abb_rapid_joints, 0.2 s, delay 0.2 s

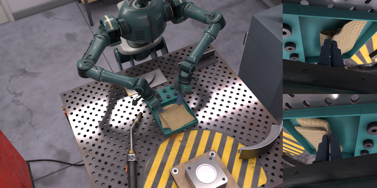R joints 96 44 -101 94 -84 56 -45, 553 -139 912, 28 36 -89, -95 -1 -30, 4. L joints 107 16 -116 85 -77 43 -27, 552 -28 913, 29 -38 -88, 95 1 31, 4. Torso joints 332. Base. Camera 1464 -525 2322, -59 19 -79, 40 92 -8
T_ROB_R: MoveAbsJ [96.3,43.7,-100.6,93.9,-83.9,56.4,-44.9], vmax, fine, tool0;
T_ROB_R: g_MoveTo 4.5;
T_ROB_L: MoveAbsJ [106.8,15.6,-115.9,84.8,-77.5,43.5,-27.1], vmax, fine, tool0;
T_ROB_L: g_MoveTo 3.7;
Set_torso [332.3];
Set_base [0.0,0.0,0.0];

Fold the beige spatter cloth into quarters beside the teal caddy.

T_ROB_R: MoveAbsJ [93.2,44.2,-102.3,95.0,-84.7,54.2,-44.3], vmax, fine, tool0;
T_ROB_R: g_MoveTo 22.5;
T_ROB_L: MoveAbsJ [103.5,15.5,-117.3,85.8,-78.6,41.5,-25.6], vmax, fine, tool0;
T_ROB_L: g_MoveTo 21.7;
Set_base [-0.2,-0.1,0.0];
